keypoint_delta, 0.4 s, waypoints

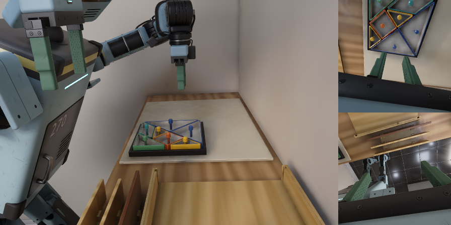R -170 84 471, 0 100 0, -8 0 -100, 110. L 26 215 900, -1 100 0, 12 0 99, 36. Base. Camera 1315, -2 32 95, 100 6 0

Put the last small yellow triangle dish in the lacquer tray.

done
